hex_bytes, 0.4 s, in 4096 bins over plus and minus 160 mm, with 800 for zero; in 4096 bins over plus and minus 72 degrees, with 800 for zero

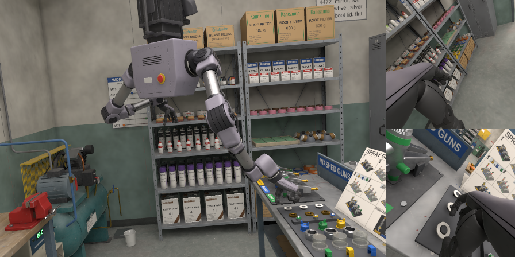R 383 548 1338, -3 100 0, 100 3 1, 27, tips 16 17 109, 24 75 110, 5 43 74, -11 40 66, -27 38 59. L -169 220 2093, 0 100 0, -61 0 -79, 96, tips 15 12 123, 26 -105 124, 5 -106 125, -16 -106 122, -40 -102 103. Base. Camera 583, -1 13 99, 100 8 0

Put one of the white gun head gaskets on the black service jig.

8028038F1800800800B62800800800800800800800800800800800800800800800800800800800800800000800800800800800800800800800800800800800800800800800800
